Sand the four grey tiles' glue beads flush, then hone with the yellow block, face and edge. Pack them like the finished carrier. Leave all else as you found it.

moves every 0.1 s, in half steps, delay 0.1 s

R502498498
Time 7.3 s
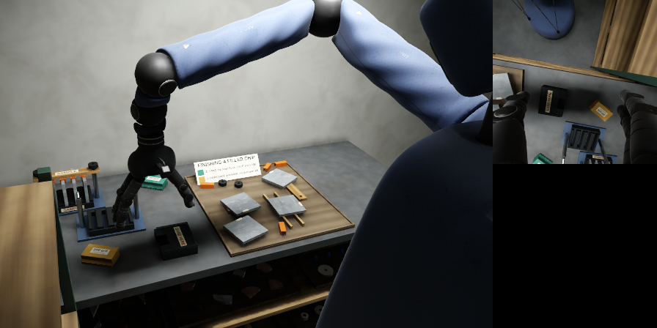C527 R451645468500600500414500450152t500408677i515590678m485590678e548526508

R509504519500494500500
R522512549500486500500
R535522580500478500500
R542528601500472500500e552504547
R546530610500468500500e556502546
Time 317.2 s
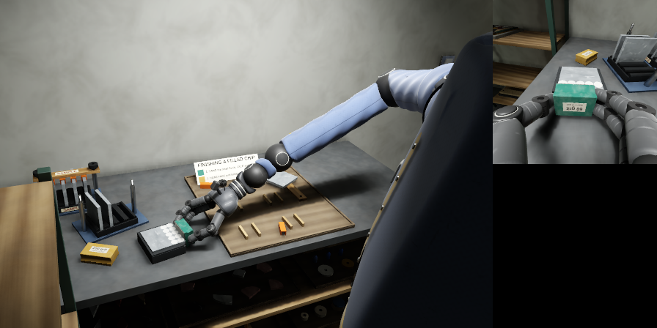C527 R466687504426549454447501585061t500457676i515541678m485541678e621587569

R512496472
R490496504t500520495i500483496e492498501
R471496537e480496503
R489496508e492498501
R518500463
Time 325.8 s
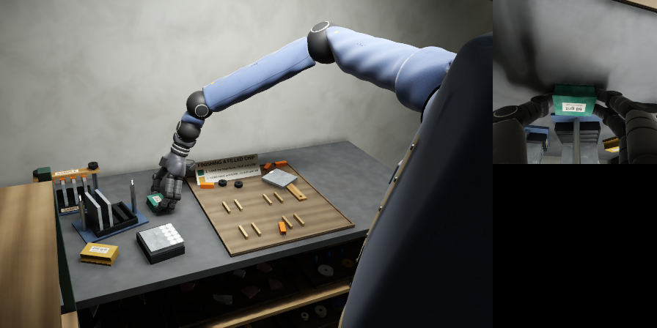C527 R437691549465591477552499415065t500453676i515541677m485542678e563555565

Rt500498499i500504500m500503500
Rt500498500i500505501m500504500
Rt500490500i500515501m500513500
Rt500479500i500526501m500519500
Rt500482500i500529500
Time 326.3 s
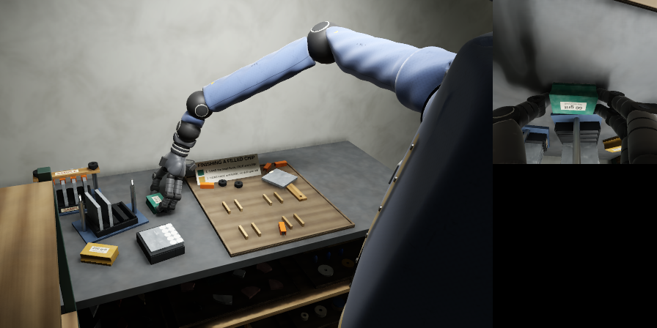C527 R437691549465591477552499415096t500438676i515557678m485557678e563555565

Rt500491500i500525499m500510500
Rt500500501i500516498
Ri500508499
Ri500501500
Ri500497501
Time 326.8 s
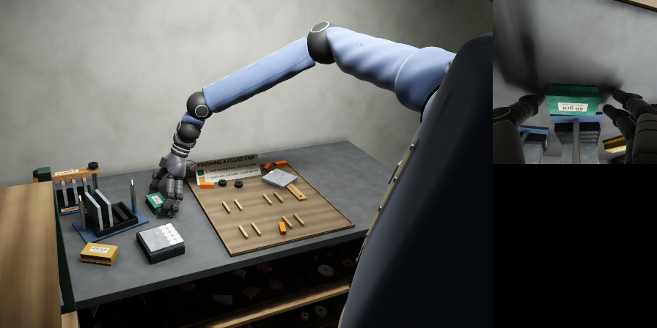C527 R437692548465591477552499415112t500435677i515576677m485563678e563555565

Ri500494501
Ri500492502
Ri500490501
Ri500490501
Ri500490501
Ri500491501
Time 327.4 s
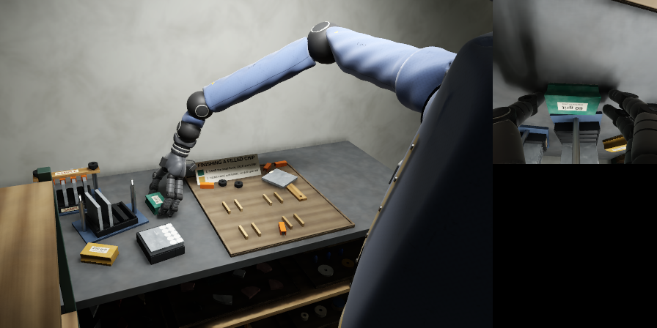C527 R437691548465591477552498415108t500435677i515567678m485563678e563555565

Ri500491501
Ri500492501
R500496498i500493501
R506474501i500493501
R513450504
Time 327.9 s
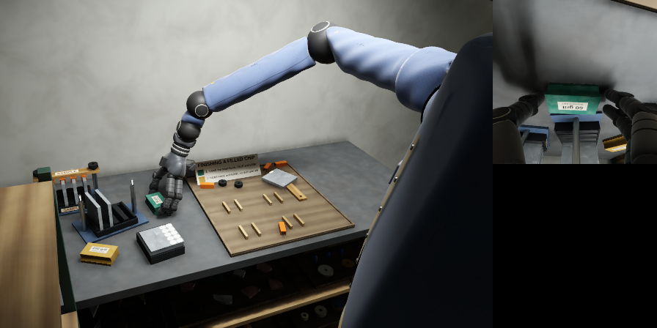C527 R437690549465591477552499415104t500435677i515560679m485563678e564554565

R515436506i500502500
R515440504i500505500
R509462503i500505499e506482501
hold
hold
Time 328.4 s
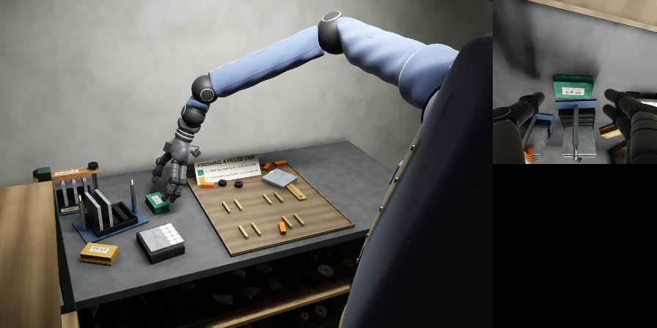C527 R440679550464591477552499415106t500435677i515563678m485563678e569548567

hold
R495472483502492500500t500502500i500499500m500499500
R487446466506484497500t500505500i500496500m500497500
R476420449508478497500t500501500i500499500m500499500
R470410436507472495500t500504500i500497500m500497500e446442476
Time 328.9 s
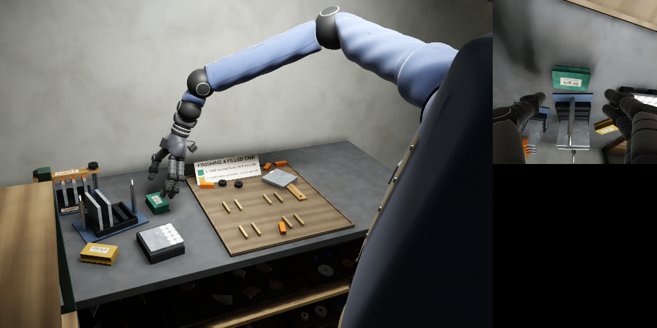C527 R437669544468592477561501420101t500438677i515561678m485562678e565542565

R464414423505466495500t500499500i500501500m500499500e432438468
R456428410505464495500m500500501
R452456398505466495500t500499500i500501500m500501500
R447476391505466495500
R446498389503466495500e396486441
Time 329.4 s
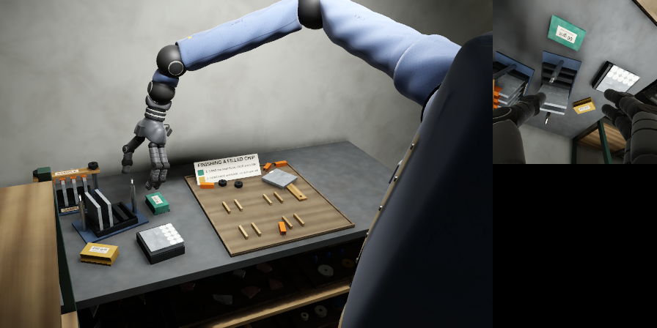C527 R424654517481594473585502447102t500437677i515561678m485562678e545529555

R446510389504464497500
R451532396504466497500
R456552402502466498500
R460572415500468498500
R467578430500472500500
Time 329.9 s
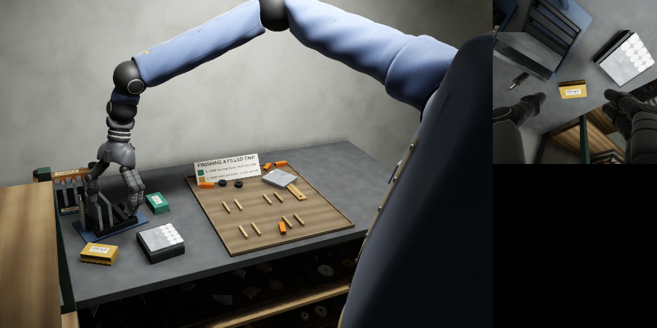C527 R412665493492595470596500473102t500437677i515561678m485562678e518532537

R480568450500484500500
R492548473
R500526488500500502500
R503510493e493512495
R499500496e491506491
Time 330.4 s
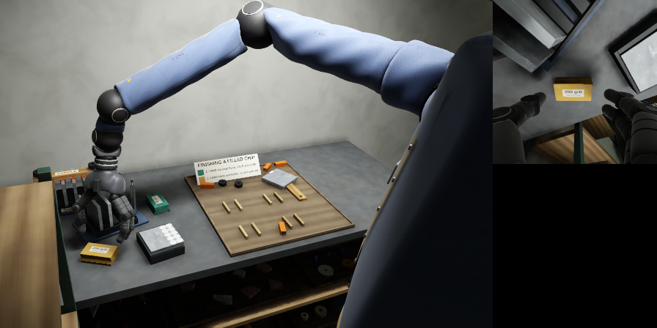C527 R410678486494595469598500481102t500437677i515561678m485562678e511540532

hold
hold
R502498498
hold
hold
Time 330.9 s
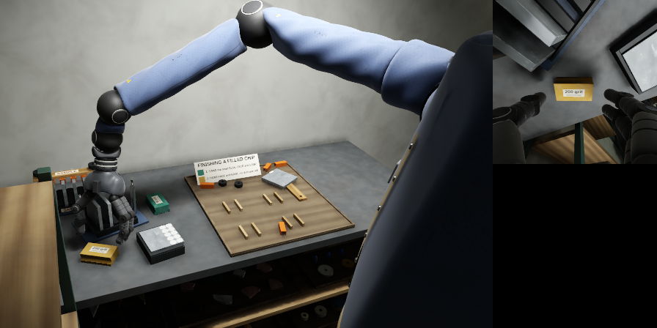C527 R410678486494595469598500481102t500437677i515561678m485562678e511540532

hold
hold
R499516494
R496536490
R496544488
R496540488
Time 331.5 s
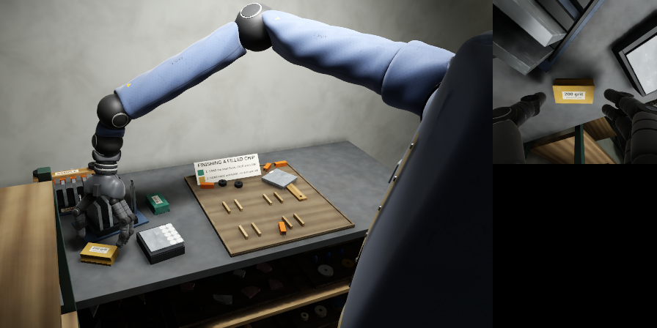C527 R409683485494595469598500481102t500437677i515561678m485562678e509544530

R498534488
R500528488
R501514492
R501502496
hold
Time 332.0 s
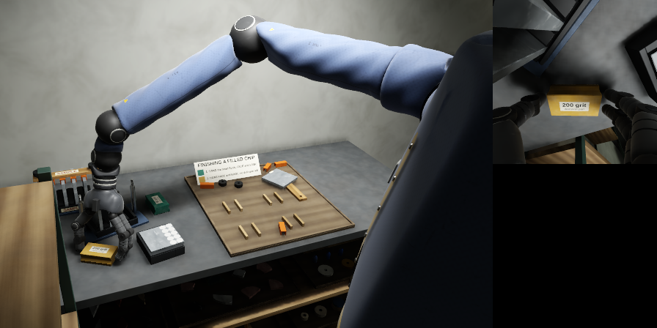C527 R408691483494595469598500481102t500437677i515561678m485562678e507549529

hold
Rt500504500i500495500m500496500
Rt500505500m500495500
Ri500494500m500495500
Ri500495500m500495500
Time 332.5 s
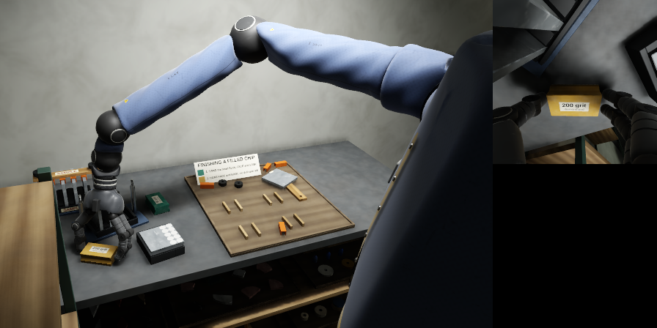C527 R408691483494595469598500481092t500442677i515556678m485557678e507549529

Ri500495500m500495500
Rt500502500i500495500m500495500
Rt500503500i500495500m500495500
Rt500503500i500495500m500495500
Rt500499500i500495500m500499500
Rt500504500i500497500m500497500
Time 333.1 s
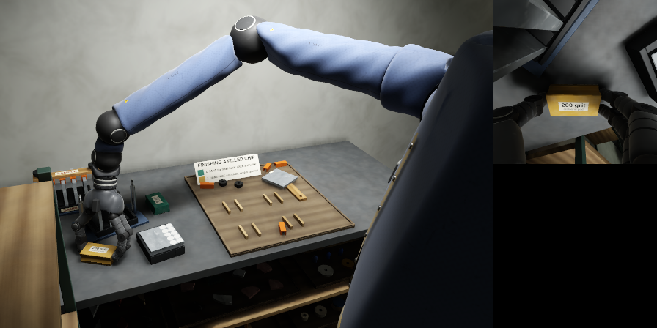C527 R408691483494595469598500481085t500442677i515549678m485552678e507549529

Rt500515499i500490499m500490499
Rt500526497i500484498m500482498
Rt500527496i500480497m500479497
Rt500528496i500477497m500477497
Rt500527495i500476496m500476496
Rt500526495m500477496
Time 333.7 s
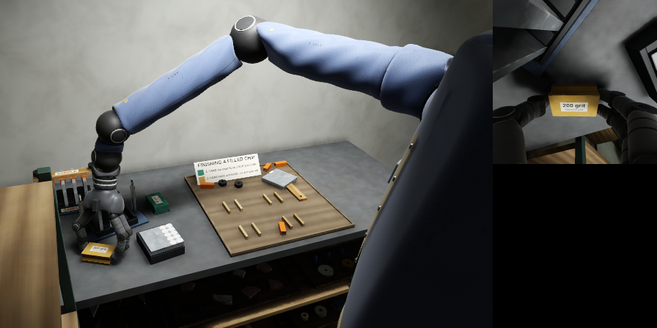C527 R408691483494595469598500481073t500450676i515545678m485547678e507549529

hold
R502492498
R504468499
R517442503502506500500e516458514
R553438516502524498500e551446545
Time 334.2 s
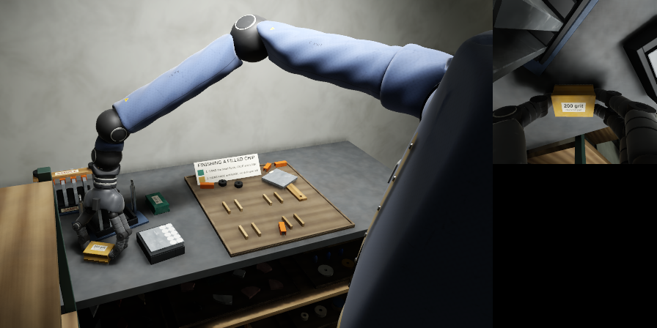C527 R409687483494595470598500480063t500454676i515539677m485542677e510544531

R593448528504544497500t500526494i500480496m500478496e591460577
R613458539502554498500e615480591
R613464539500556500500
R615470539500558500500
R617468538498560498500
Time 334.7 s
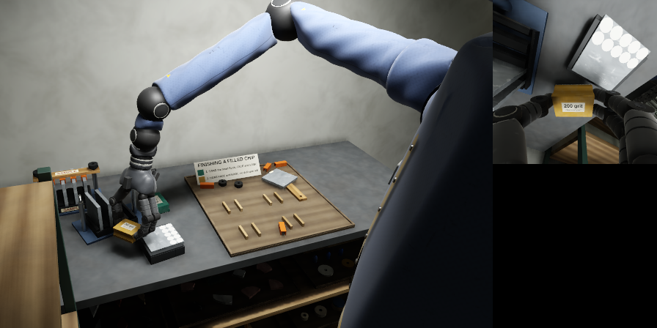C527 R438674494480596478576501435061t500455676i515538677m485540677e541537554

R604470532498552498500e618498558
R581476526498538500500e587496537
R553484514498524500500
R527492506498514500500
R510496502500506498500
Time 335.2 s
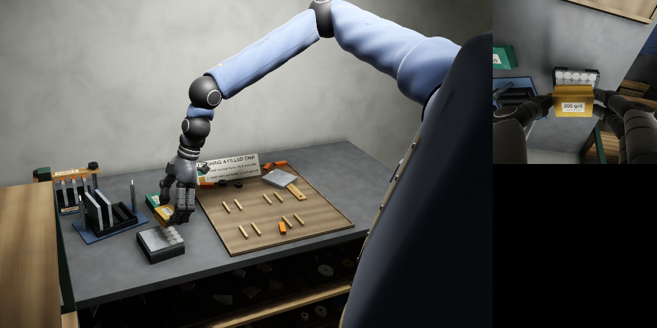C527 R457669501473595484551500414061t500455676i515537677m485540677e563536564

hold
R502496498
hold
hold
hold
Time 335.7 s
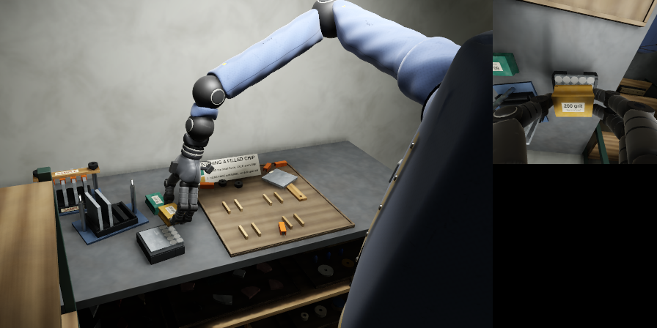C527 R457669501474595484550500414061t500455676i515537677m485540677e563536564

hold
R504522499498504500500
R508546501498506502500
R508554501498506502500e507538507
R508546499498506502500e503530504
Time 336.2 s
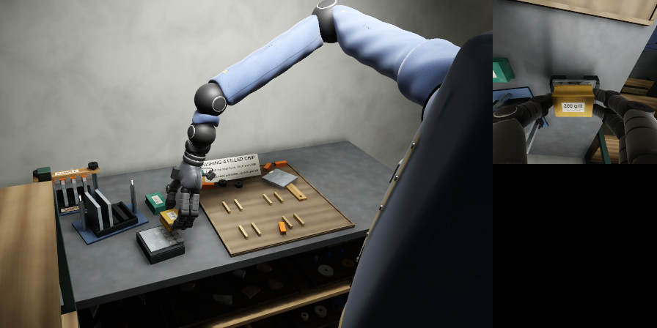C527 R458677502472595484548499412061t500455676i515537677m485540677e563542565

R504534497
R502522498
R502510498
hold
hold
